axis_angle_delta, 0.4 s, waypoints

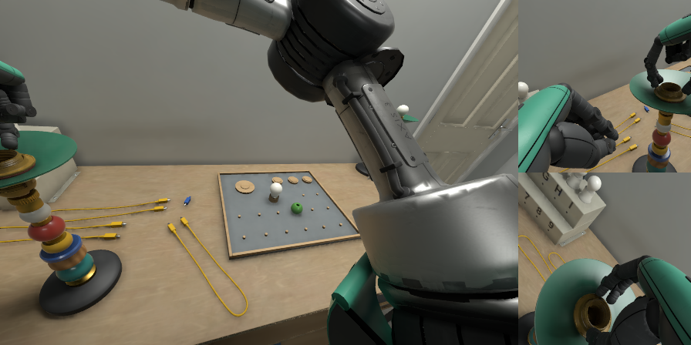R 524 45 320, 1 -2 -100, 99 -13 2, 38, tips 15 21 124, 24 75 126, 6 73 124, -10 43 57, -21 41 51. L 564 209 318, -23 -57 -79, -73 63 -25, 0, tips 14 -43 124, 22 -52 126, 4 -52 125, -12 -51 122, -28 -53 109. Base. Head -41 24. Camera 172 -60 473, 58 -60 -55, -64 -76 15

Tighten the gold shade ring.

right position: 0.1 -0.1 0.0; rotation: 0.01 0.01 1.00 55.2; gripper: 4.0; thumb: 0.0 -0.2 0.0; index: 0.0 0.0 0.0; middle: 0.0 0.1 0.1; ring: 0.0 -0.3 0.5; little: 0.0 -0.2 0.5
left position: 0.1 0.0 -0.2; rotation: 0.28 0.95 -0.11 0.1; thumb: 0.1 -0.3 -0.1; index: 0.0 0.3 -0.1; middle: 0.0 0.0 0.0; ring: 0.0 -0.1 0.0; little: 0.0 0.0 0.0
base: 0.0 0.0 0.0
